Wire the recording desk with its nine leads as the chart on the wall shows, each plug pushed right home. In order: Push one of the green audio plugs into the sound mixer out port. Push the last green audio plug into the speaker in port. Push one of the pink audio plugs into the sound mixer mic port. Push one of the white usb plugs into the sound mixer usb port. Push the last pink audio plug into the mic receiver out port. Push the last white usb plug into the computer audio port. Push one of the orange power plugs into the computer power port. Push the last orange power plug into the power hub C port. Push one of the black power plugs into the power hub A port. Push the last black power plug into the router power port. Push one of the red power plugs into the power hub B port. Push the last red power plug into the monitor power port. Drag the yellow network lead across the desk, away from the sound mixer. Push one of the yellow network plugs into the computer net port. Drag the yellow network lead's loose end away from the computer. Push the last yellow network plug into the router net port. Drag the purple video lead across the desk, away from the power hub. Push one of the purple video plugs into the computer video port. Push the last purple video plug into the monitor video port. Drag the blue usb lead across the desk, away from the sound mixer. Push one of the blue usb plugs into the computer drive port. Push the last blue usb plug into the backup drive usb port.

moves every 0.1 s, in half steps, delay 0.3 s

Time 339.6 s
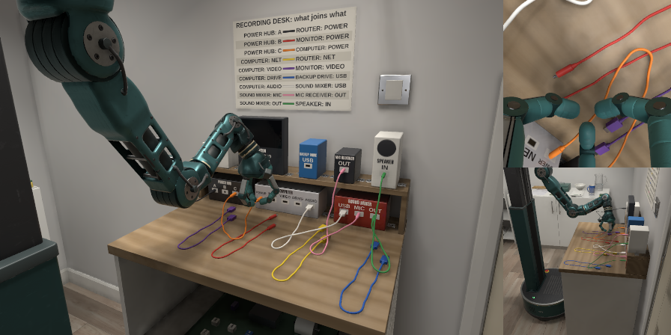C515 R504591474500600500401500517020t500482636i516509637m484509636e457556423

hold
hold
hold
R510524494
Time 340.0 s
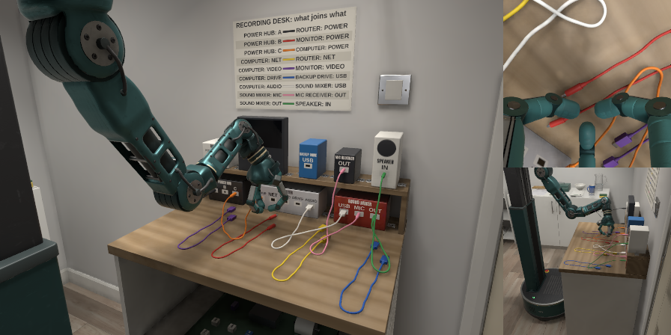C515 R506592473500600500401500517020t500482636i516509637m484509636e458557422

R518548490
R516558489
R510550494500498500500
R504538498
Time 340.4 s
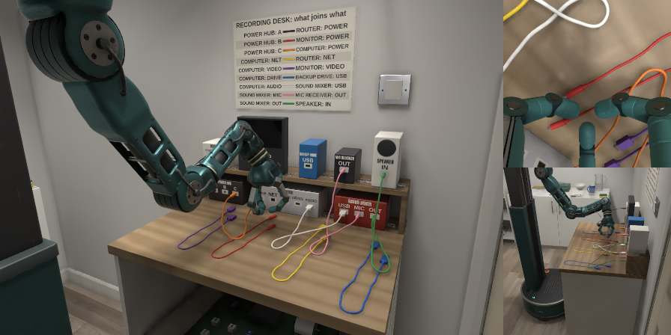C515 R507595472500600500401500517020t500482636i516509637m484509636e458557422

R501526498
R500518500
R500514500
hold
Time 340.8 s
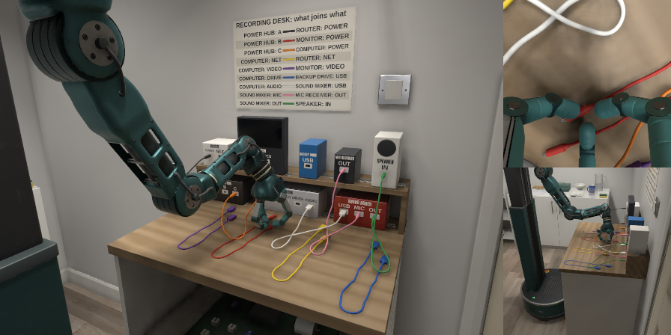C515 R509604471500600500401500516020t500482636i516509637m484509636e458558419

Ri501500500
hold
hold
Rt500501500i500500501
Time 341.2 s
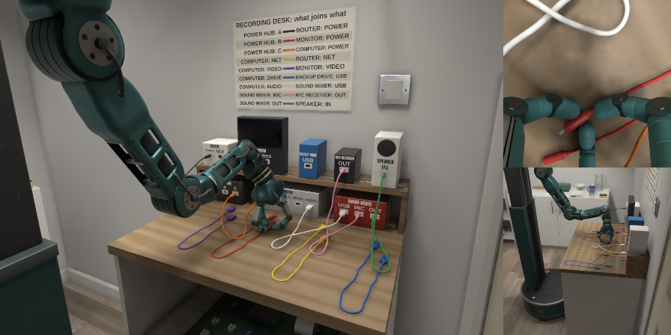C515 R509606471500600500401500516019t500482636i515509636m484509636e457559419

Rt500505500i496498501m504498500
hold
Rt500504500i496498500m504498500
Rt500504500i496498500m504498500
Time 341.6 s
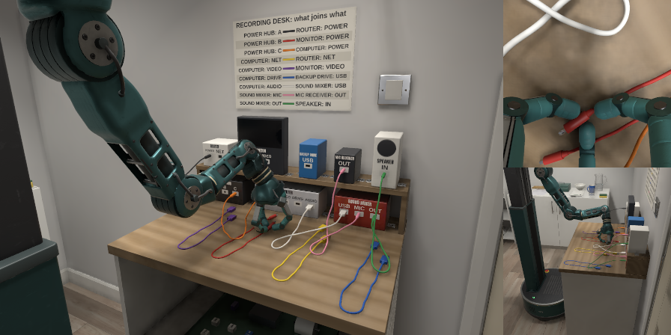C515 R509606471500600500401500516017t500484636i515509636m485509636e457559419

Rt500499500i496498500m501500500
Ri498499500
Rt500503498i497498498m504498497
Rt500506497i495497496m507496495
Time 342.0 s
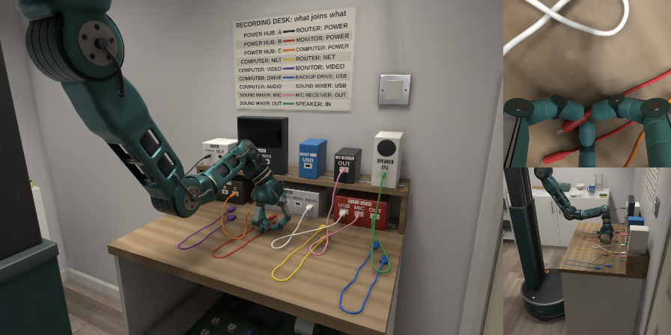C515 R509606471500600500401500516011t500487637i512507637m488507637e457559419

Rt500508495i492496494m510494493
hold
R500500500506500494500
R500502500515500486500
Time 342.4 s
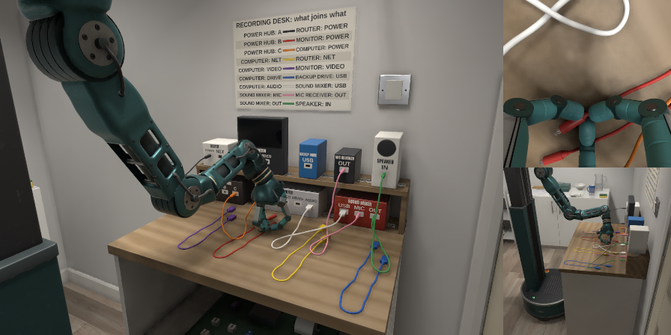C515 R509607471500600500401500516007t500487637i508504634m488507637e457559418

R498502499523500481500t500506497i497498498m508495495
R498502499524500479500m507496495
R498504499526500480500t500506496m508495494
R500506500525500482500t500507495i495497497m509495493
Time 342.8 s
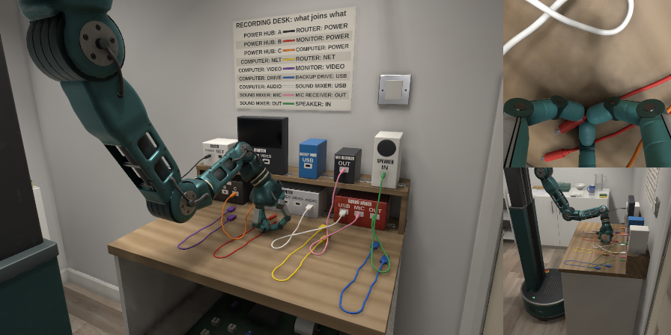C515 R510607471508599509402506516007t500487637i508504634m488507637e454562414

R500506500517500487500m510494493
R502504501
R501496503t500507495
R501484503
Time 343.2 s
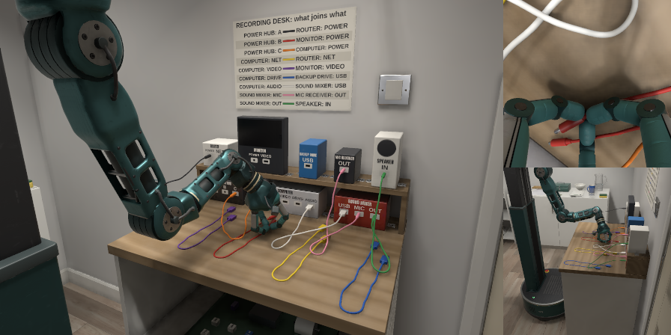C515 R509606471520595524403516518006t500488637i507504633m489507637e448566405

R501468503501500498500
R502454501t500506496i497498498m508495494
R500462500t500506497m507496495
R500480500
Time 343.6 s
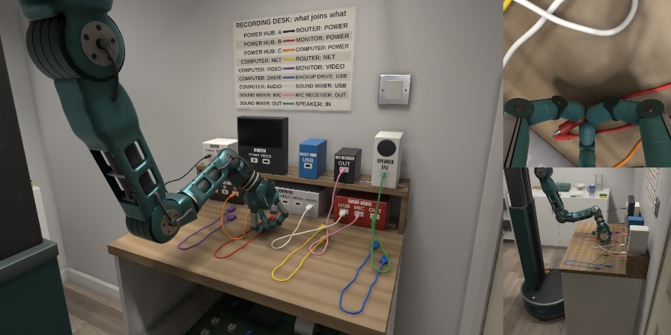C515 R510604472520595524403516518006t500488637i507504634m489507637e448566405

hold
Rm508496495
hold
R492470502499498502500
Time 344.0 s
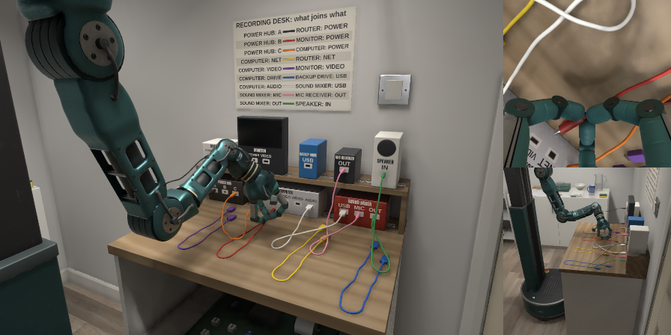C515 R510597472521595525403517518006t500488637i507504634m489507637e449566406

R479428508496496502500
R471400513495494504500t500507496i496498498m509495494
R468394514495494504500t500507495i495497497m509495493
R460400520495494504500t500508495i494497496m510494492
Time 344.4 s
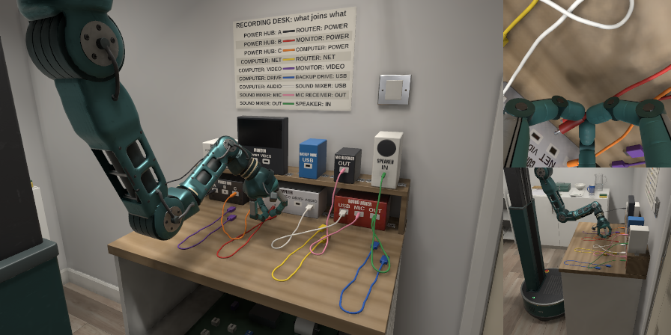C515 R508591472520595524403516517006t500488637i507504634m489507637e449565408

R448412529492492505500m511494492
R429438541492492505500
R415466552494492506500
R407490559494494506500
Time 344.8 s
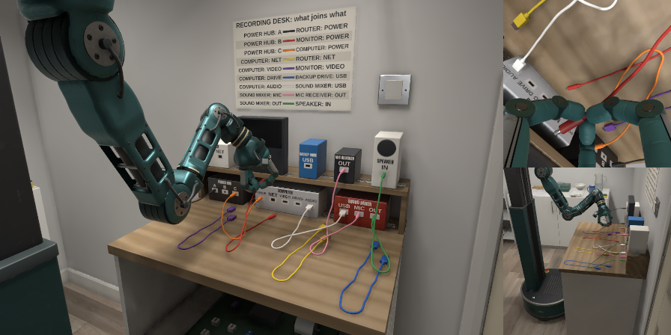C515 R501573475517596522402515513006t500488637i507504635m489507637e451562416

R406496560494494506500t500506496i497498498m508495494
R406502560493494503500
R408506561495494504500
R421528558495494504500
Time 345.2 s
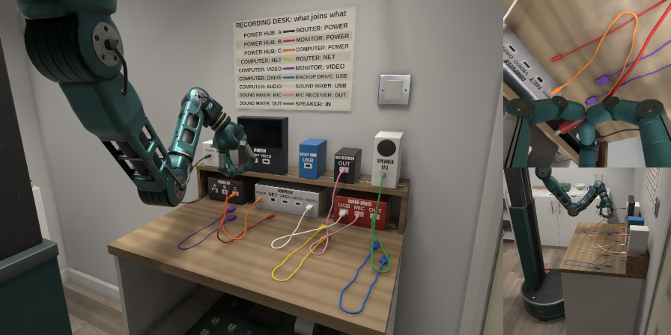C515 R481567487512598518401511507006t500488637i507504635m489507638e445555429

R438556554494492506500
R463584546494492506500t500507496i496498497m509495494
R483596541497494505500t500507495i495497496m510494493
R498594538498496503500t500508494i494497495m511494492
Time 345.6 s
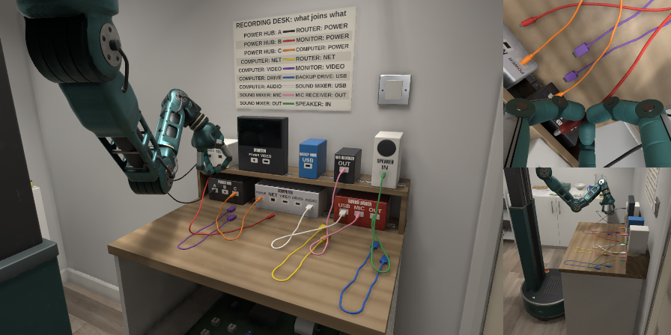C515 R466571498510598514401510502006t500488637i507504635m489507638e439552435

R505584543
R511564544
R513550540
R515536537
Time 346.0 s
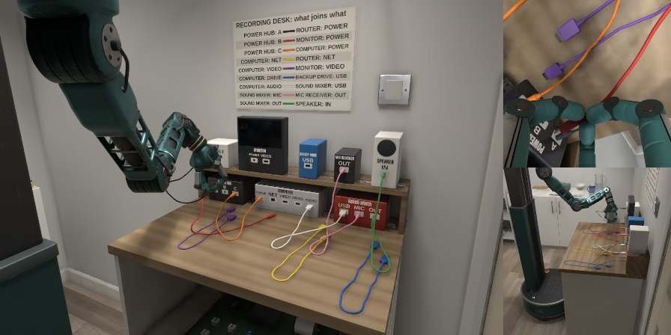C515 R463591508507599511400507498006t500488637i507504635m489507638e437550437

R518528536
R515516525
R507506511
Rt500508495i494497496
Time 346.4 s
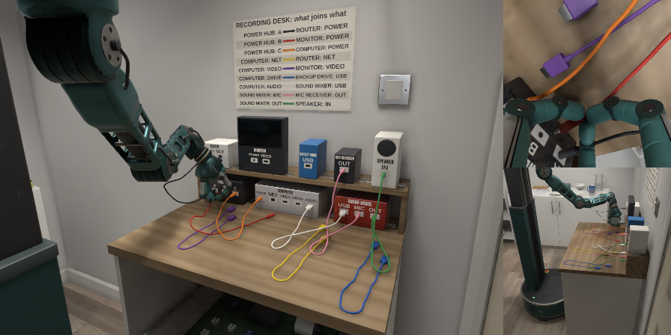C515 R466600516506599511400507498006t500488637i507504635m489507638e439544443

Rt500506496i496498498m508495494
hold
hold
R502500504
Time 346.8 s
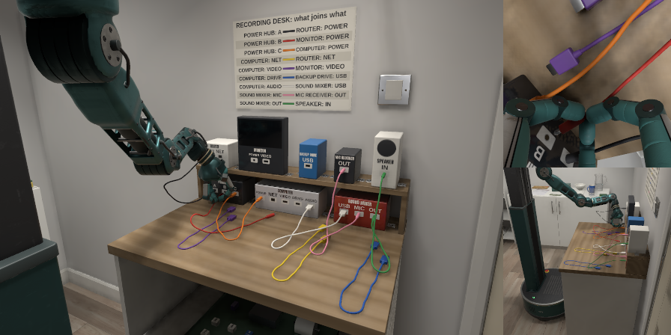C515 R466600517507599512400507498006t500488637i507504635m489507638e439543444

R504500509
R504500512500498500500
R506500510
R506502510
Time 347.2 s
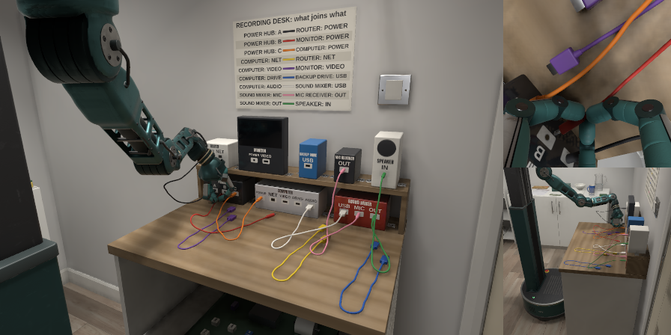C515 R467600518507599512400507498006t500488637i507504635m489507638e440542445

R506502510t500507495i495497496m510494493
R504502509t500508494i494497495m511494492
R503504507
R502504504
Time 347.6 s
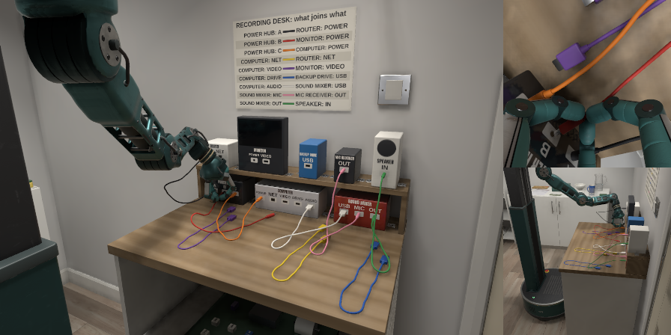C515 R468600520507599512400507497006t500488637i507504635m489506638e440540447

hold
hold
R502500501500500500500
R502496501501500498500
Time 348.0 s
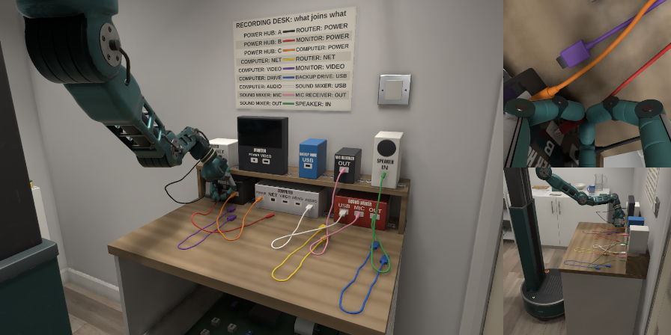C515 R468600521507599512400507497005t500488637i507504635m489506638e440539448

R502494501
R501490503503500499500
R501488503
R501488503504500498500
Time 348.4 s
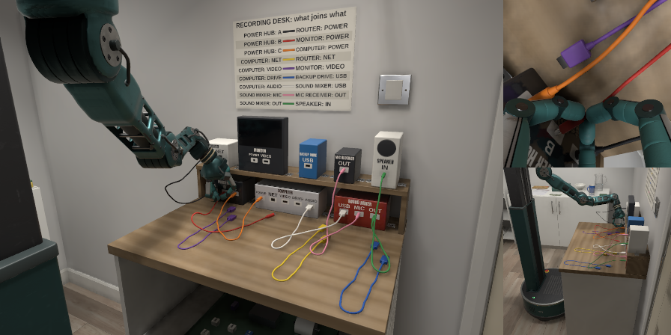C515 R468600521507599513400508497005t500488637i507504635m489506638e440539447

R502488504504500498500
R501488505
hold
R503492507503500499500
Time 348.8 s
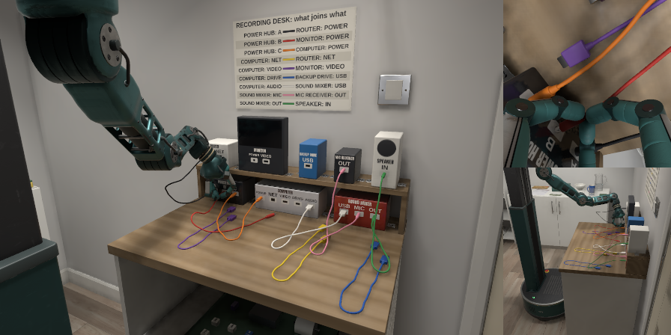C515 R468599520508599514400508497005t500488638i507504634m489506638e440541446

hold
hold
hold
Rt500511493i492495495m514492489
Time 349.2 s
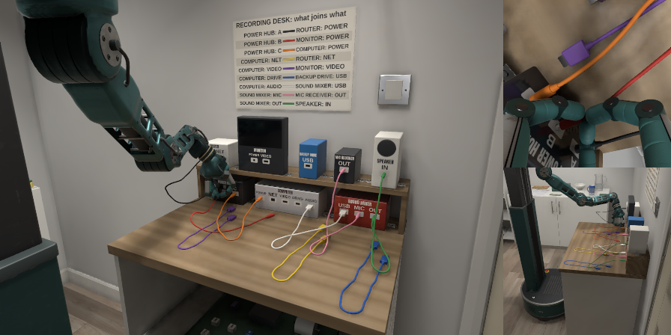C515 R468598520508599514400508497005t500488638i507504634m489506638e440541446

Rt500517486i484491486m522488479
Rt500523479i478487477m528484468
Rt500523479i477487477m529484468
Rt500520482i480488480m525485472
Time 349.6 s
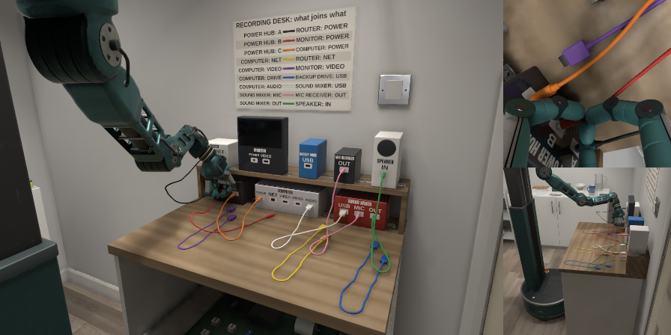C515 R468598520508599514400508497004t500489638i506504633m489506638e440541446

Ri479488479m526485471
Rt500521481
R506494510
R506494513
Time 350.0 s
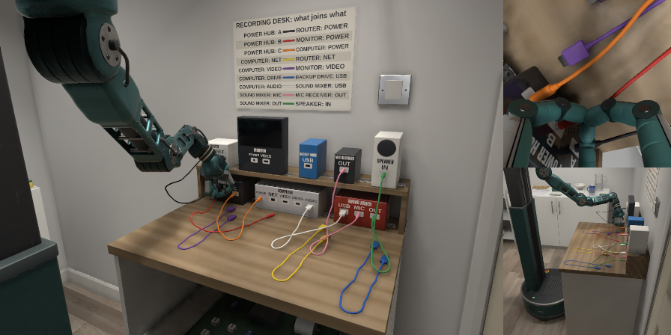C515 R468598520508599514400508497000t500491636i504502632m492505637e440541446

Ri478488477m527485469
hold
hold
R505494515
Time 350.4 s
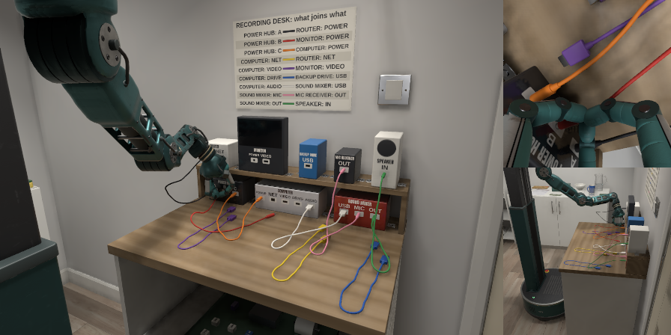C515 R468598520508599514400508497000t500491636i504502632m492505637e440541446

R506492517
R508490518
R509490520
R509494520
R509496520
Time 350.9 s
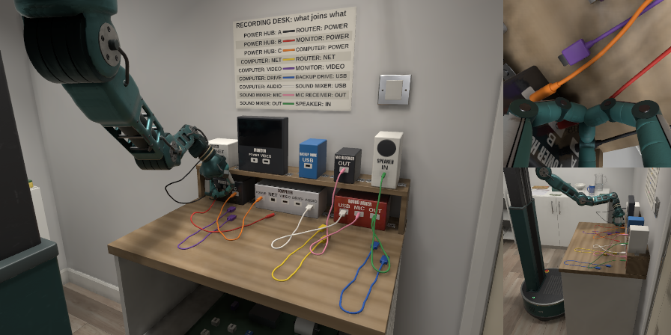C515 R468598520508599514400508497000t500491636i504502632m492505637e440540447

Rt500521481i479488479m526485471
hold
R506492513t500522480i478487476m527485469
hold
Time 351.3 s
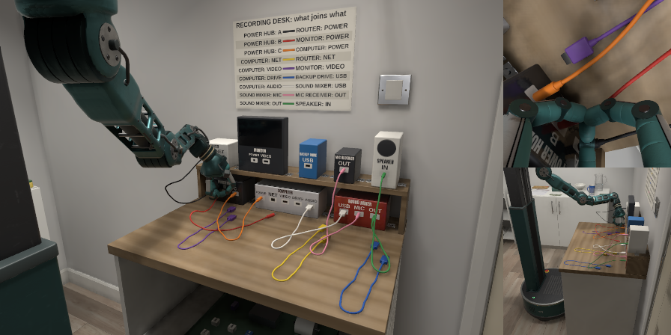C515 R468598521508599514400508497000t500491637i504502633m492505637e440539447

hold
R504494509
R501494505
R499494502t500521482i480488478m525485472
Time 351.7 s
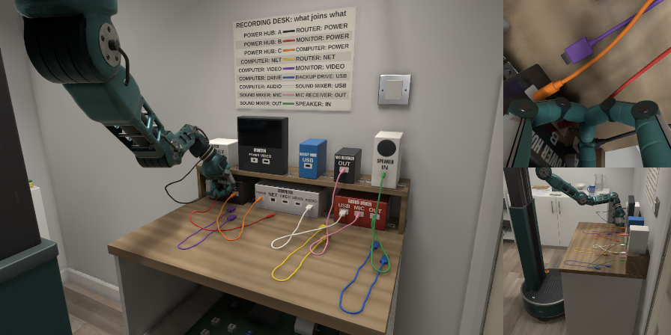C515 R468598521508599514400508497000t500491637i504502634m492505637e440539447

R498494499t500519485i482490482m523487476
Rt500517487i484491485m521488480
Rt500515489i487492488m518489483
Rt500513491i489494491m516491486
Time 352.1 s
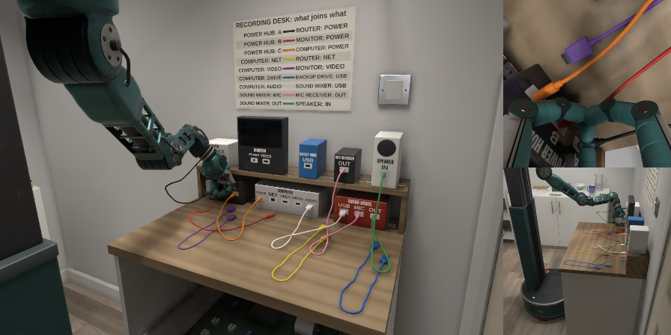C515 R468598521508599515400508498000t500491637i504502634m492505638e440541446

Rt500510492i492496493m513493489
Rt500509494i494497495m511494491
Rt500505495i498499497m507496493
Rt500497498i506503500m499500497
Rt500492499i511506501m494504498
Rt500492499i512507503m493504499
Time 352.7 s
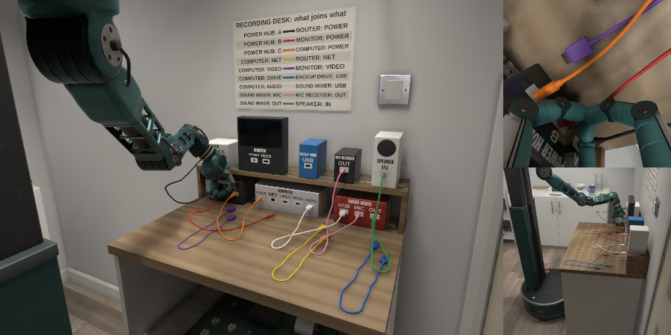C515 R468597521508599515400508497000t500491638i504502635m492505638e440541446

Rt500494499i511507503m494503499
Rt500498500i508504502m497502500
Rm499500500
hold
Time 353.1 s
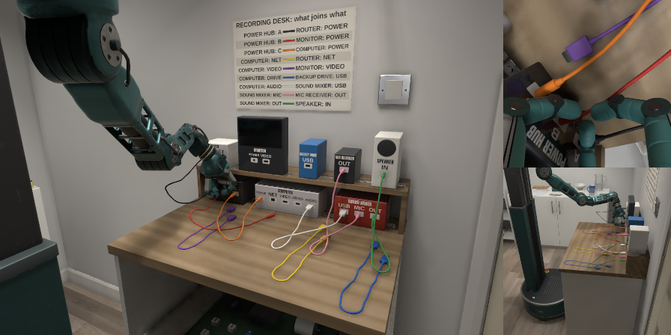C515 R468597521508598515400509497018t500482636i515508636m485509636e440541446

R498496496
R495490492i501500501
R492486486i499499501
R490486478i497498500
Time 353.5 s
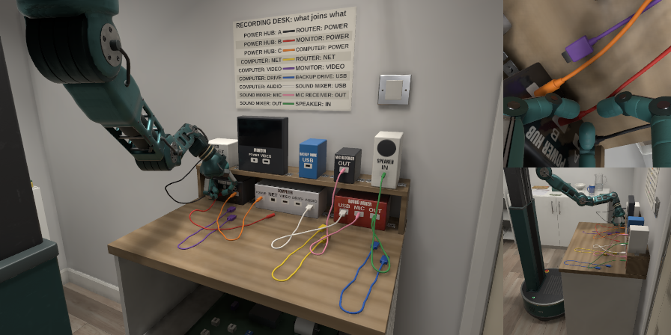C515 R468597521508599515400509497022t500482637i518511636m484509636e440541446

R488488465i497498499
R489492456
R490496450
R494498452
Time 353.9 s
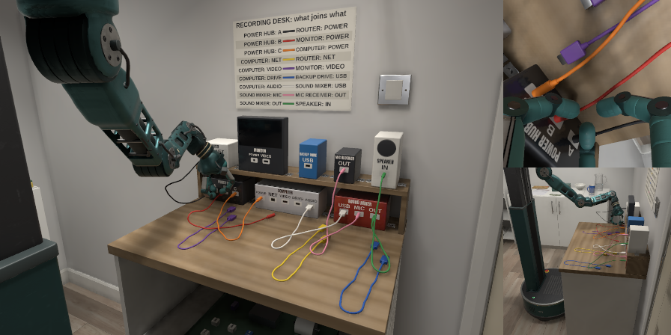C515 R466594518508598515400509497021t500482637i517510637m484509636e439544443

R496498467
hold
R501500498
hold
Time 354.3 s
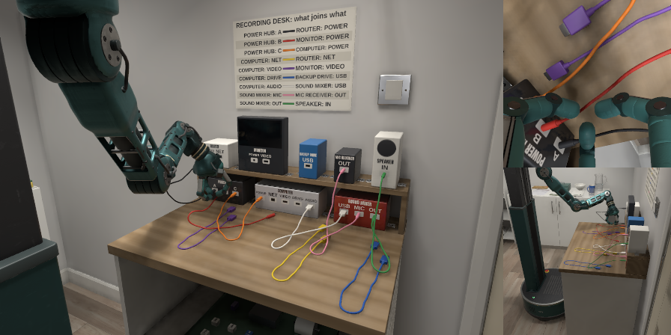C515 R464593508508598516400509498020t500482637i516509637m484509636e438553434

R505496499500502500500
R533480487496514502500
R565464473491524507500
R591474468490530508500
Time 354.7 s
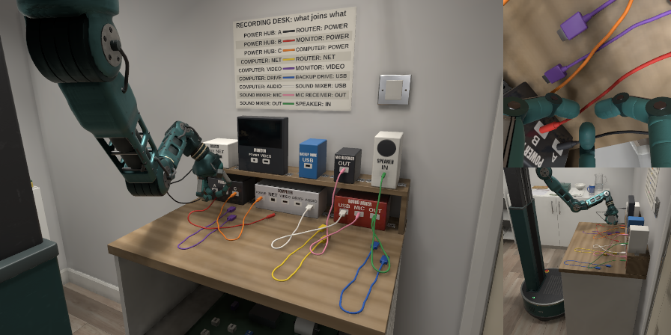C515 R465593507508598515400509498020t500482637i516509637m484509636e438553434

R606496467490530508500
R610510468490528508500
R609512469491528507500
R608510471491528507500
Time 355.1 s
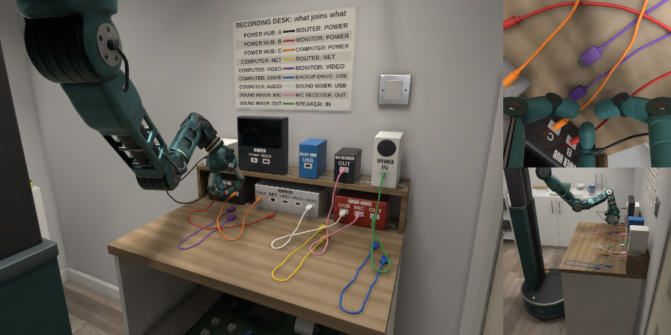C515 R478589502506599509401505514020t500482637i516509636m484509636e444550436

R603510471491528507500
R568506480495518504500
hold
R500500500
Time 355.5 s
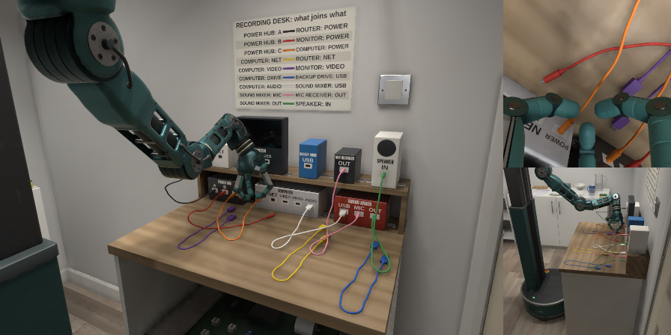C515 R500591495501600502406500533020t500482637i516509636m484509636e456544439

hold
R500504500
R510526494500494500500
R519548488498488499500
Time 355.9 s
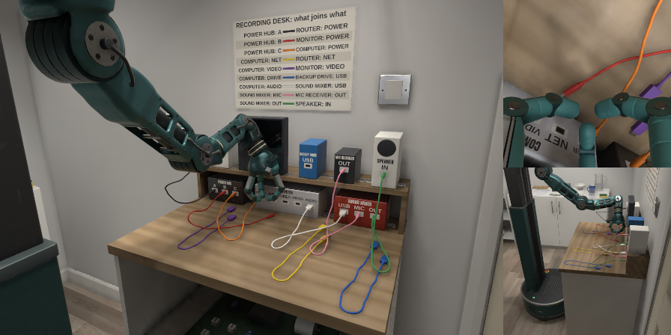C515 R506592494500600501408500538020t500482637i516509636m484509636e462540441

R517556487498490499500
R510550492500494500500
R504538498500496500500
R500528500
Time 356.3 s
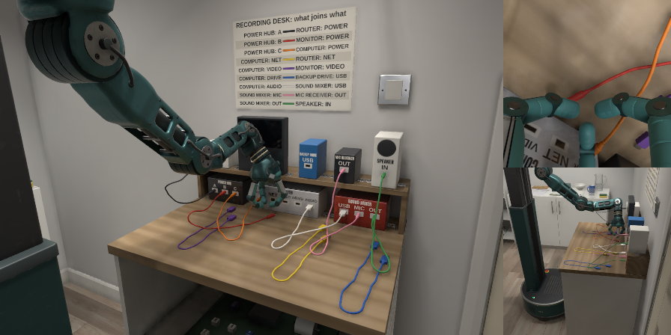C515 R509598492500600500406500533020t500482637i516509636m484509636e462541439

R499518502
R500514500
hold
R500502500
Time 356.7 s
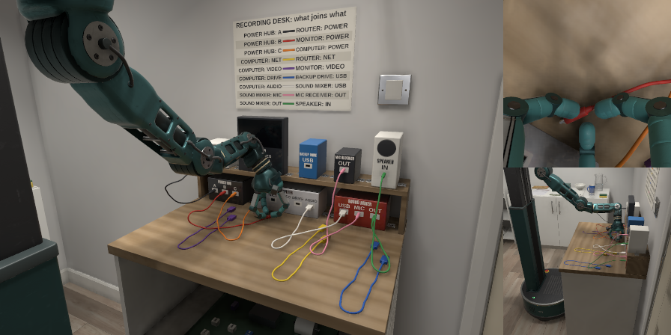C515 R509606492500600499405500531020t500482637i516509636m484509636e463542439

hold
hold
Ri501500501
Rt500503500i498499501m502499501
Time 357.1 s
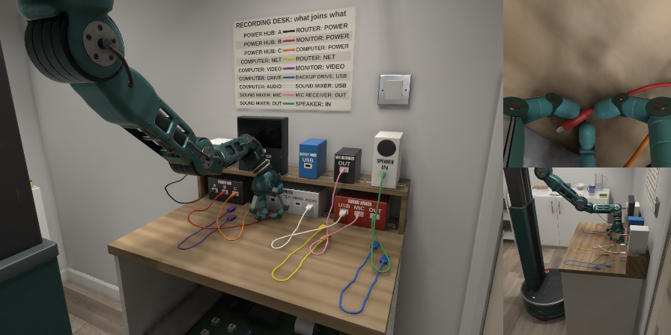C515 R509606492500600500405500531020t500482637i516509636m484509636e463542439

Rt500505499i496498500m504498500
Rt500505500m504497500
Rt500504500i496498500m505497500
Rt500499500i496498500m504497500
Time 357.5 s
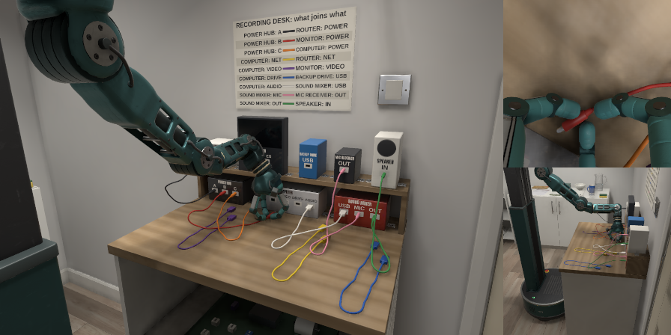C515 R509606491500600500405500531016t500484637i514508636m486508637e463542439

Ri496498500m500500499
Rt500501499i499500499m502499498
Rt500505497i497498497m505497496
Rt500507496i494497495m508495494
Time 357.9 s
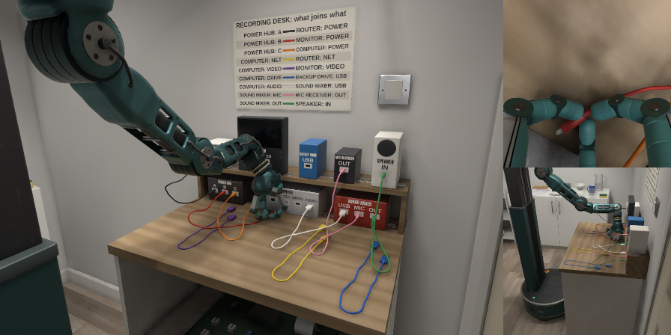C515 R509606491500600500405501531011t500485637i511506637m489506637e463542439

Rt500508495i493496495m510494493
R500500500501500498500
R500500500508500491500
R500502500516500481500
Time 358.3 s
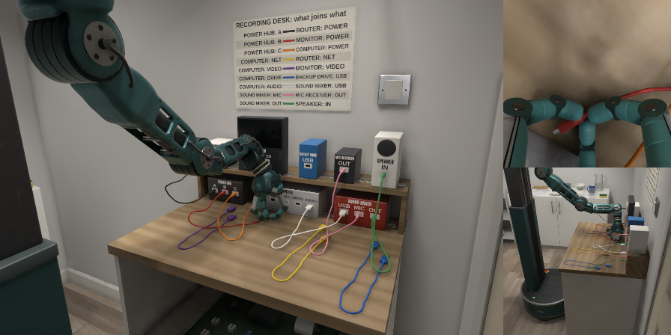C515 R509607492500600500405500531007t500486636i508504633m489506637e463542439

R498502499521500477500t500505497i498499499m507496495
R498502499522500476500t500506497
R498504499521500477500t500506496i497498498m508495494
R500504500519500479500t500507496i496498498m509495493
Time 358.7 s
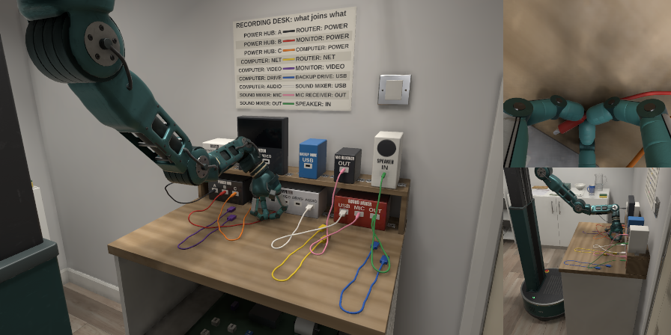C515 R510607492509599507405506532006t500487636i507504633m489506637e460546435

R500504500513500487500m510494493
R502502501506500494500
R502494501
R502480501t500508495i496497497
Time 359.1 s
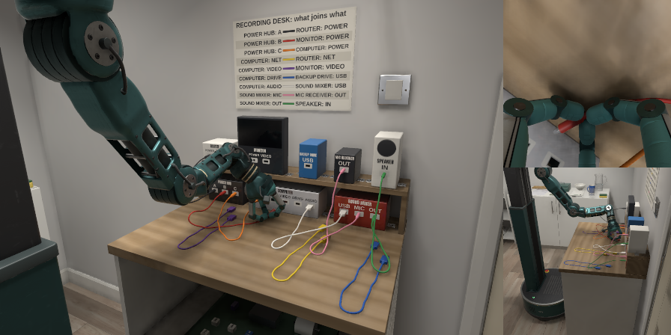C515 R510605492524595521407516533006t500487637i507504633m489506637e453556425

R501464503
R499454502t500506497i498499499m508496495
R500466500
hold
